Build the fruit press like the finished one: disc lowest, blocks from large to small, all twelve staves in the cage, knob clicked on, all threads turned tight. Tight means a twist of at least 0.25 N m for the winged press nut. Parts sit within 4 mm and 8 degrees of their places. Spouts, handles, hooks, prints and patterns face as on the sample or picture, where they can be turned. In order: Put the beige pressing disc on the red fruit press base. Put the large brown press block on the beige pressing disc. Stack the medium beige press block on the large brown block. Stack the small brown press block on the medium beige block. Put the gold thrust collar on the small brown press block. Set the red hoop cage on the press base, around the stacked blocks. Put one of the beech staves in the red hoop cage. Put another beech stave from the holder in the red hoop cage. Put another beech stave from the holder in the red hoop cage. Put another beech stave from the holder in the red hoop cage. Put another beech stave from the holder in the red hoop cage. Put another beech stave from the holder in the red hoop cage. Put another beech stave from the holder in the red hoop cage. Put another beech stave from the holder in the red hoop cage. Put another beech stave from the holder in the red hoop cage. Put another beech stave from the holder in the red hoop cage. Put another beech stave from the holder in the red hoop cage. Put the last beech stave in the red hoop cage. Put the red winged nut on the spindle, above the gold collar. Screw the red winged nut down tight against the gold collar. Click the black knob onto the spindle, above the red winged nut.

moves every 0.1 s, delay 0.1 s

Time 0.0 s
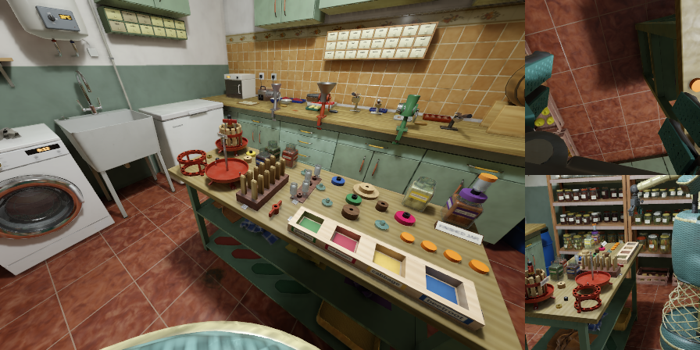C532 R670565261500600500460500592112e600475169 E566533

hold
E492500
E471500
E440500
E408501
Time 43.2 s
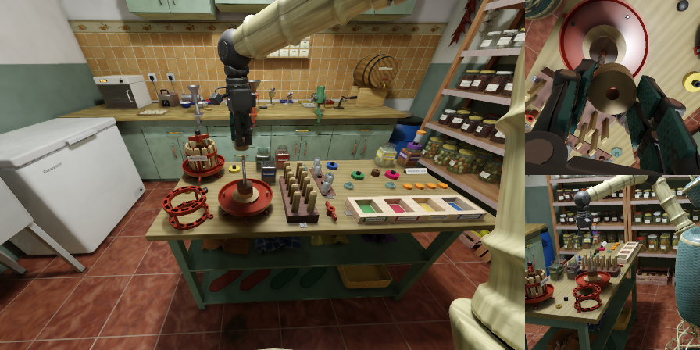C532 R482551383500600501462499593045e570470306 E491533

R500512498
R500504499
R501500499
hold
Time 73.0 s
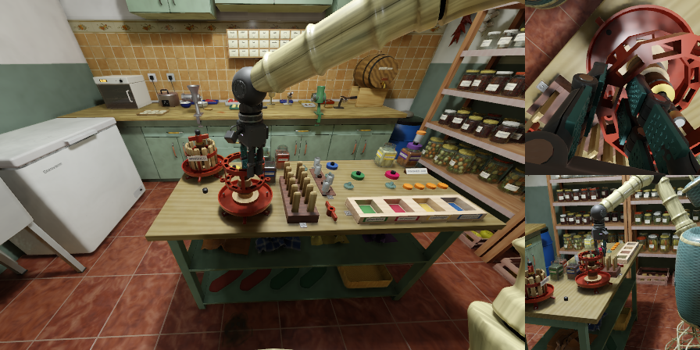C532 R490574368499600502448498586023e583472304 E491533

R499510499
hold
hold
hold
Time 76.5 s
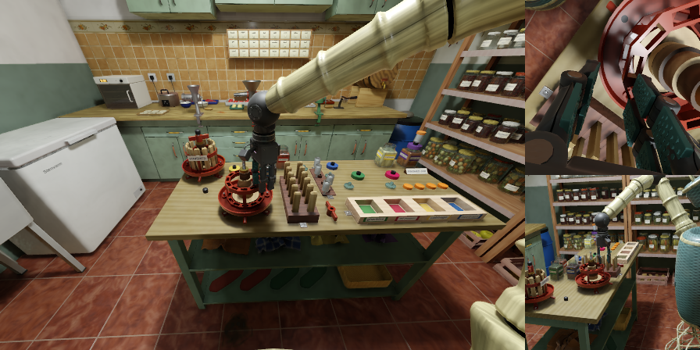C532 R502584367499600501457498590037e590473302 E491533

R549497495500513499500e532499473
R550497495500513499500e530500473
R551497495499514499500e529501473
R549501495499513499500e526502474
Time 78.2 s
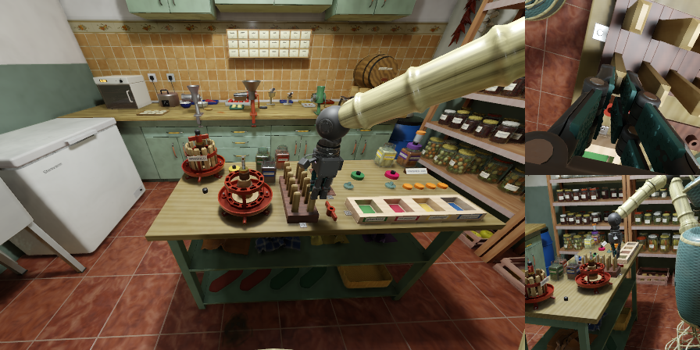C532 R545592363500600501497500600009e614475284 E491533

hold
R499492500
R499480500
R499465500e508499485
R499455499e524510489
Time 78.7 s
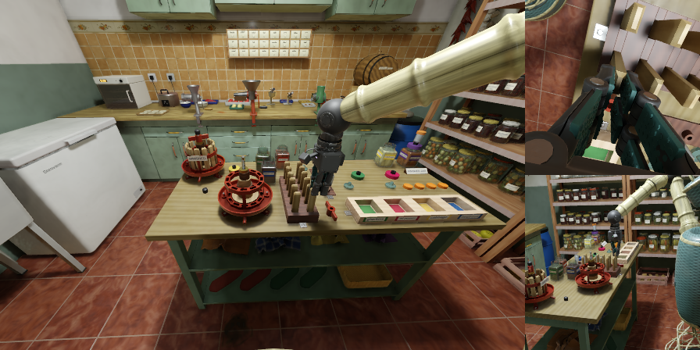C532 R545586362500600501497499600009e614474281 E491533

R498449500e532518495
R495450500e526518502
R482455501e515516513
R468462501e505515526
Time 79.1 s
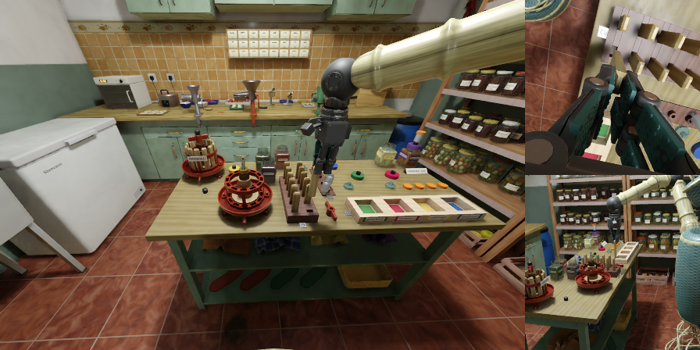C532 R542565362500600501497499600009e624480278 E491533

R457477502e494512536
R450489502e478501534
R446498502e464489526
R445501502e458485521
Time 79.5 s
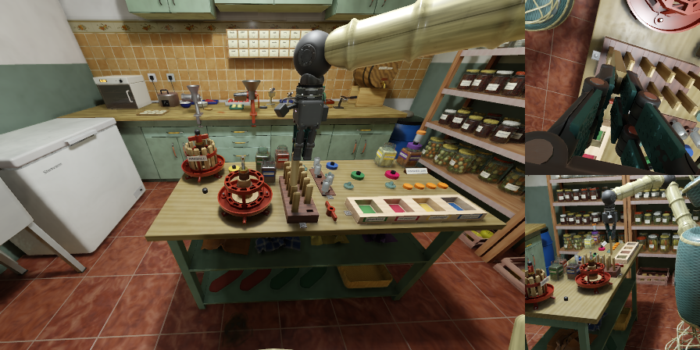C532 R524556363501600500497500600009e621483290 E491533

R444502502e455485520
R445503502e455487519
R446502501e455489518
R450502501e459492516
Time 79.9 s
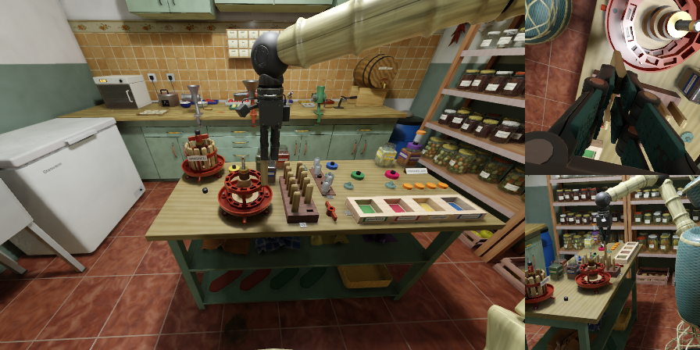C532 R501556364501600500497500600009e602477299 E491533

R462504501e468495513
R476506502e480498509
R488505500e491500505
hold
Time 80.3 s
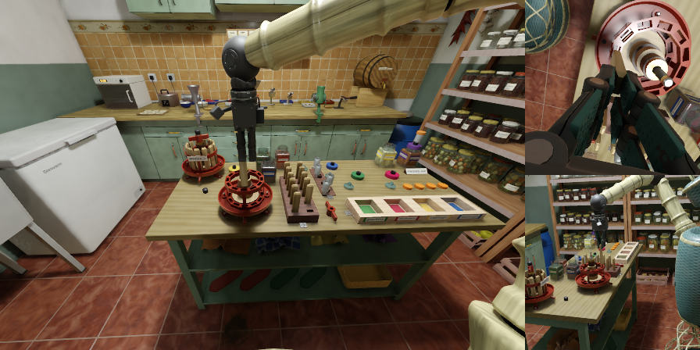C532 R487558365501600500497500600009e588474305 E491533

hold
hold
R500506500
R500512500
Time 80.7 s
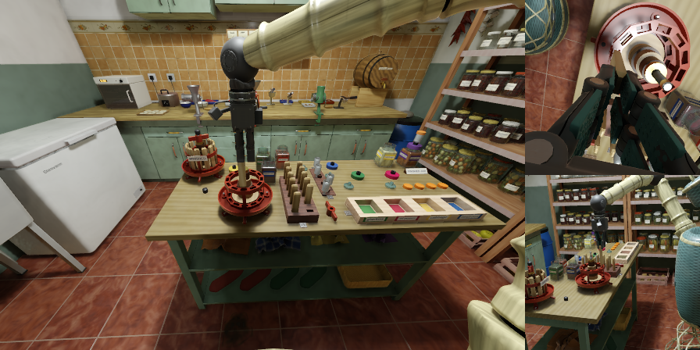C532 R486558365500600501497499600009e588474305 E491533

R500516500
R501518500e501505507
R501527500e501507510
R501534501e498506512
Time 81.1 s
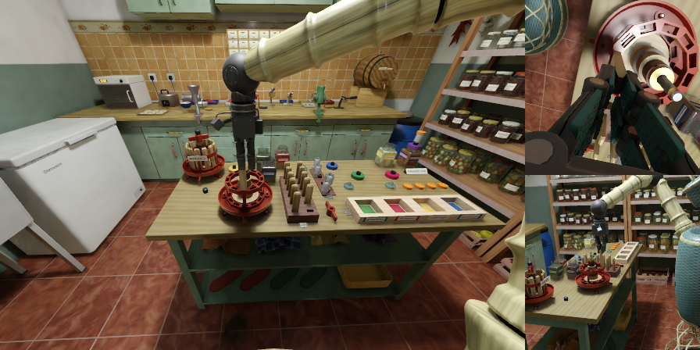C532 R487566365500600501497499600009e587475307 E491533

R499533500e496505511
R499526500e496504508
R500520499e498504506
R500514500
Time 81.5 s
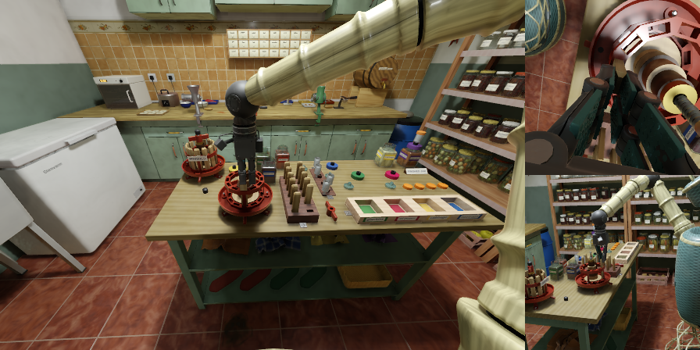C532 R487579365500600500497500600009e586478312 E491533

R499507500
R499502499
R500500499
hold
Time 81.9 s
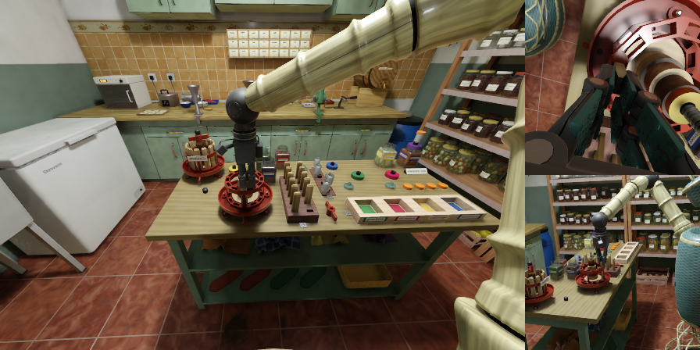C532 R486582365500600501497499600009e585478313 E491533

hold
hold
R500500500500500500515
hold
hold
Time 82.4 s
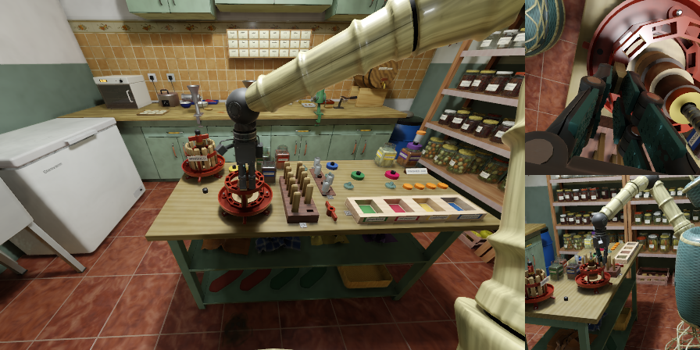C532 R487582365500600500497500600022e585478313 E491533

hold
R500494500
R502485500
R512480501
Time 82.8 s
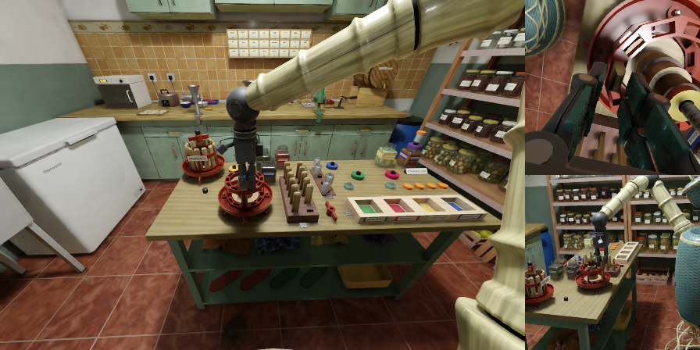C532 R487580365500600500497500600024e585478312 E491533

R528481504e529503489
R543489506e540508489
R551500508e543511489
R552506507500500500503e542513488
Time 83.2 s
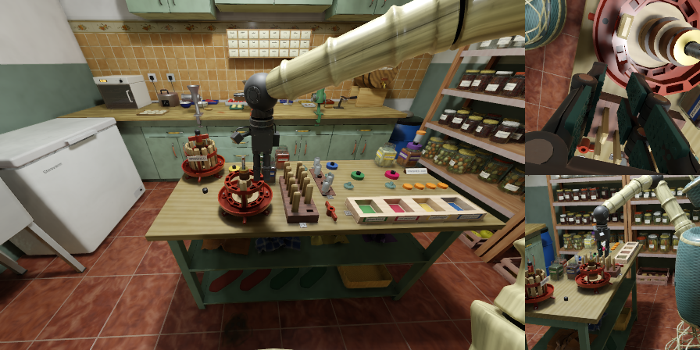C532 R501574367500600501497499600024e596479308 E491533

R552509508500500499503e541515488
R554509508e541516487
R554508508e540517486
R553510507e539518486
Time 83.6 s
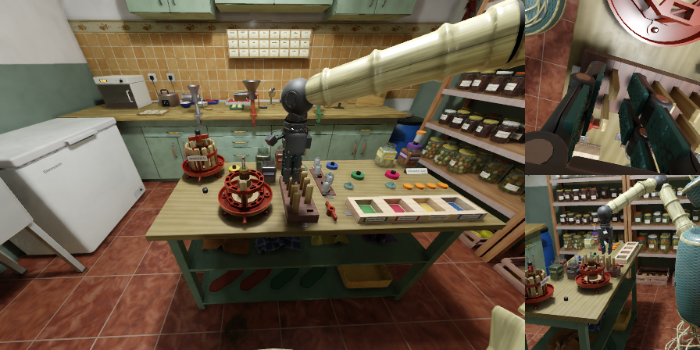C532 R524578370500600500497500600027e615486302 E491533

R551514507e536520487
R540520506e527518492
R522527503e514513501
R508526501e504507506
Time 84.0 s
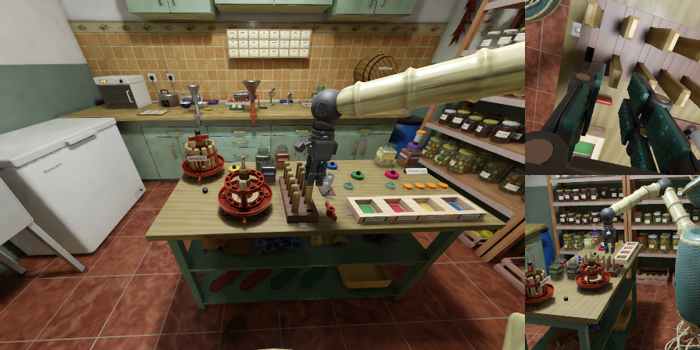C532 R543585373499600500497500600027e630495297 E491533

R501517500
R500508500500500500473
hold
R499501500
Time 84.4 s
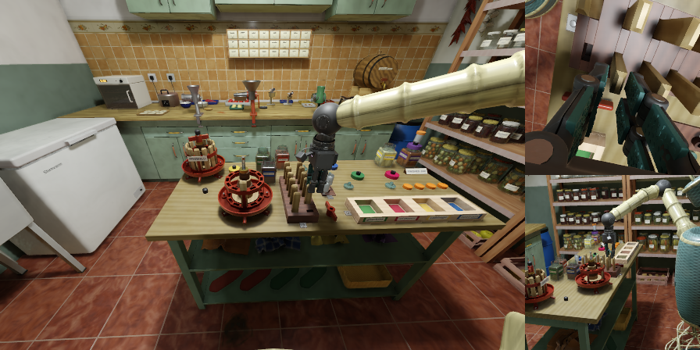C532 R545592373500600500497500600011e632497299 E491533

R498500500
hold
hold
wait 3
R500490500
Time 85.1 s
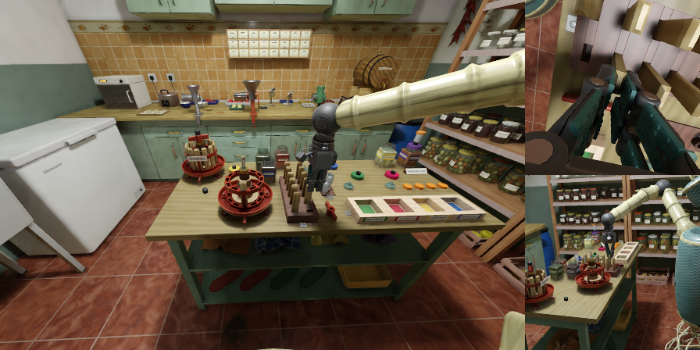C532 R544592373500600500497500600009e631497299 E491533

R500478500
R499463499500498500500e501494489
R498452499500496499500e501493488
R496447500500492500500e499492488
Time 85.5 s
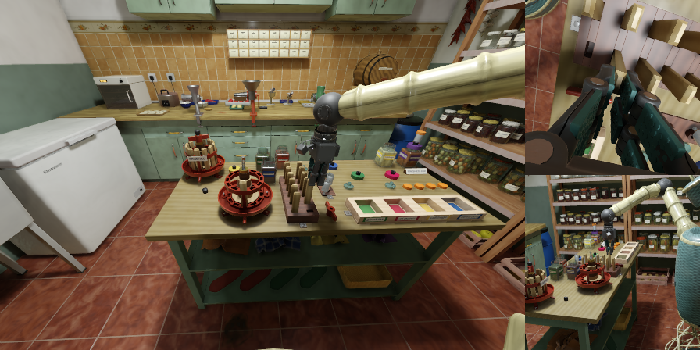C532 R544583373500600500495500600009e632495296 E491533

R491448499500489500500e494490492
R478454498500488499500e485487499
R464464497500488499500e475484508
R452481496499488500500e468483515
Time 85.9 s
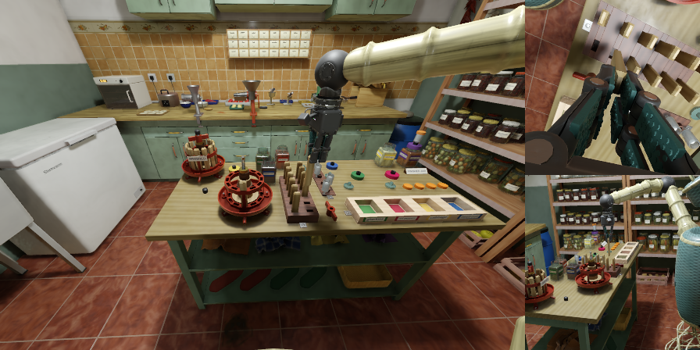C532 R540561372500600501481499598009e629490293 E491533

R446493496500488500500e464485519
R444500496500488500500e463488521
R444502495500488501500e463490522
R445503495500488501500e463492521
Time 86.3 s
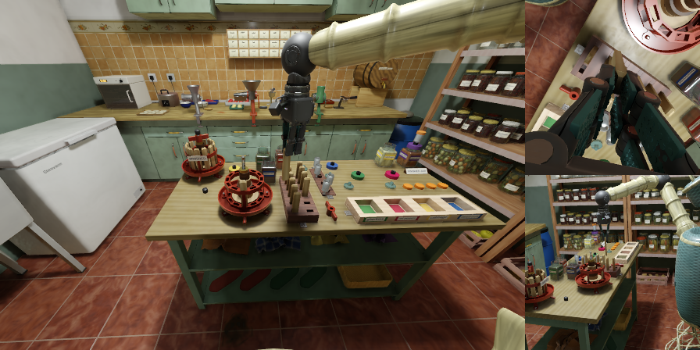C532 R518556371501600501464500593009e614484300 E491533

R447504496500489501500e463494520
R460505497500492501500e472497516
R475506498500494501500e483500511
R488504499
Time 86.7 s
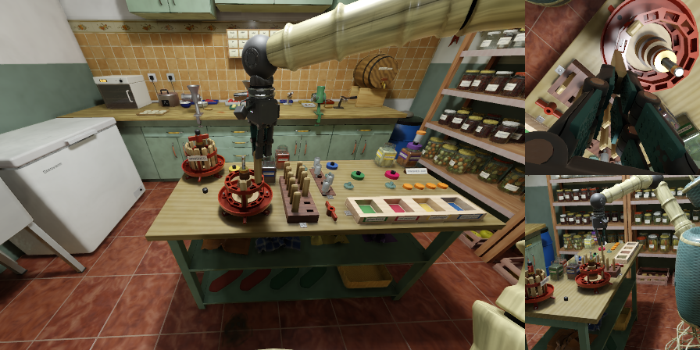C532 R497557369501600500450500586009e599480308 E491533

hold
hold
hold
hold
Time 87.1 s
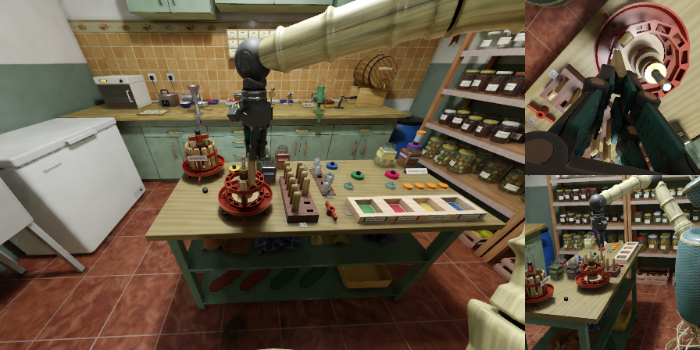C532 R493558369500600501447499585009e596480310 E491533

hold
hold
R501501500
hold
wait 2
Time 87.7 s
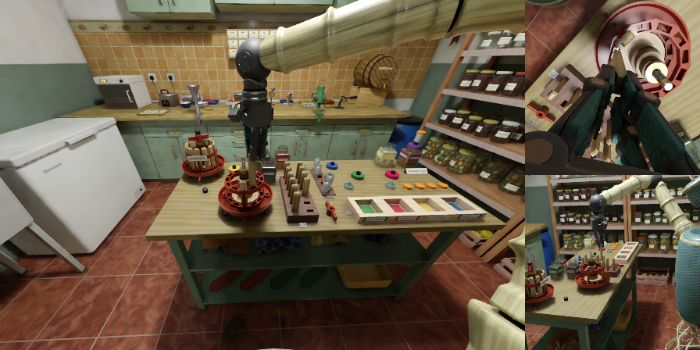C532 R494558369500600501447499585009e597481310 E491533

R500505500
R500511500
R500516500499500500500
R499519500e499505508
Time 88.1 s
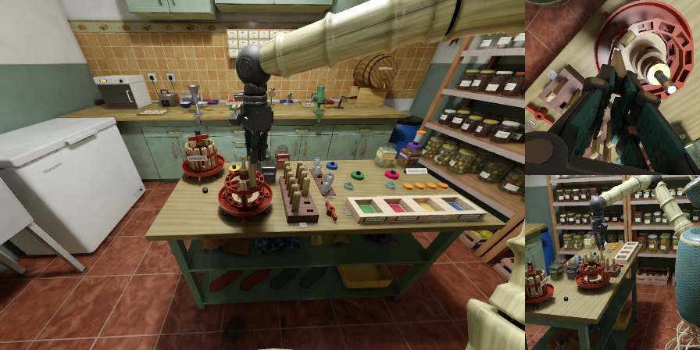C532 R494562369500600500447500585009e596481310 E491533

R499527500e499507510
R499534500e498507511
R500532499e498507510
R500526499e498505508
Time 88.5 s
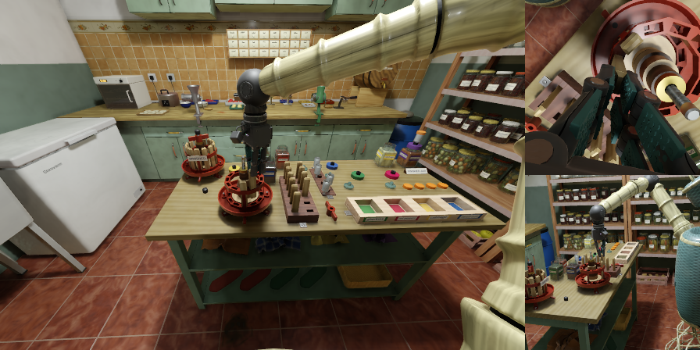C532 R494574369500600500447500585009e596484314 E491533

R500519500e499504507
R500514500e499504505
R499508500e499502503
Re499501501
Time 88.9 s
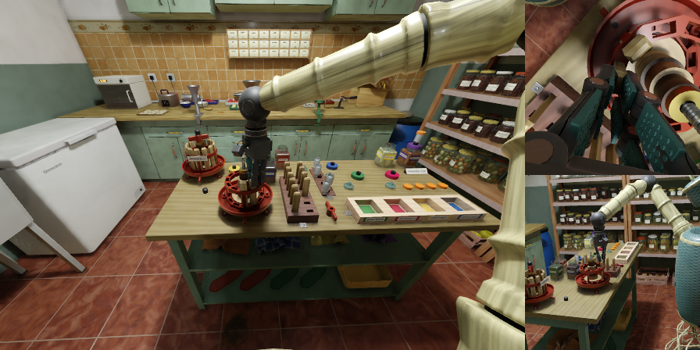C532 R494582369500600500447500585009e595485317 E491533

hold
hold
R500500499500499500515
hold
hold
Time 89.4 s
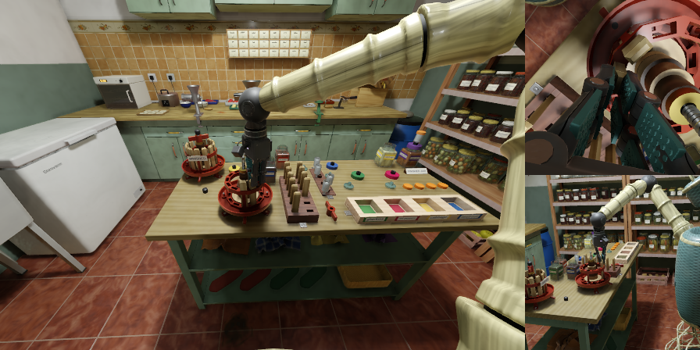C532 R494582369500600500447500585010e595486317 E491533

hold
R500498500
R501490500500501500500
R503482501500502500500
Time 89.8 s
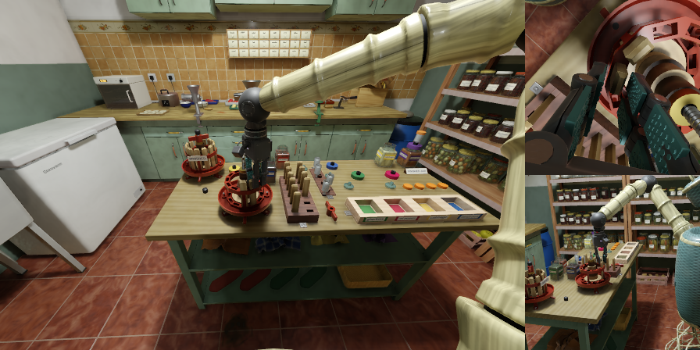C532 R494582369500600500447500585024e595486317 E491533

R514475504500506500500e512496488
R527474508500510500500e521497484
R540487512500512500500e527501484
R547502513500513499503e530507487
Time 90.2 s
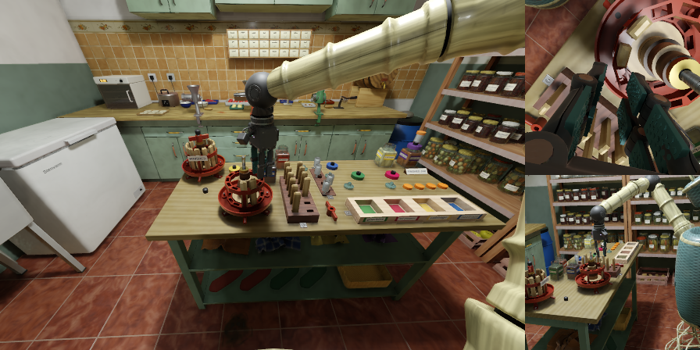C532 R500573371500600500454500589024e600484312 E491533

R548511514500513499503e530510488
R549512515500513500503e530510488
R549512514501513500500e529510488
R548513514501513499500e527510489
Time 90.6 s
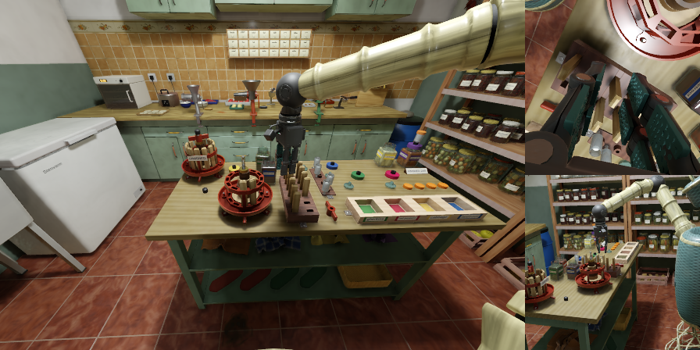C532 R521575377499600500472500596027e614488306 E491533

R547517513500514499500e524512491
R542522512500513499500e520512493
R527526508500509499500e512509499
R511527504501505499500e503506505
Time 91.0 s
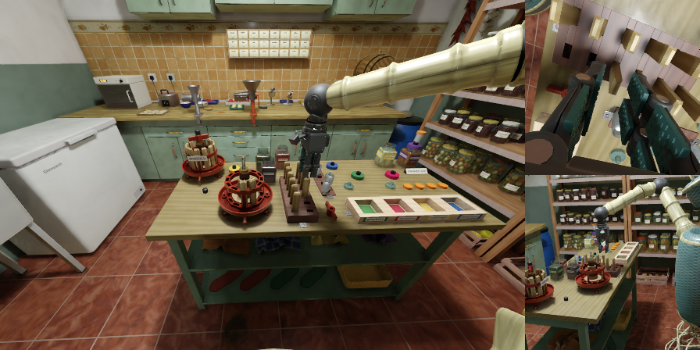C532 R541583382499600500492500600027e625493302 E491533

R502520501
R500511499500500499473
R499504499500500500500
R499502500
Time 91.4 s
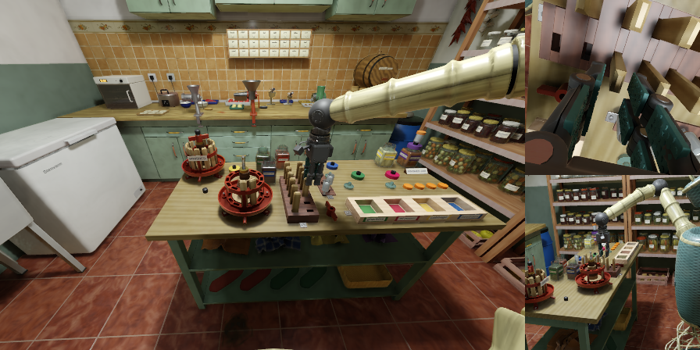C532 R544592383500600500497500600026e626495304 E491533

R499501500
hold
hold
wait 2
R499492500
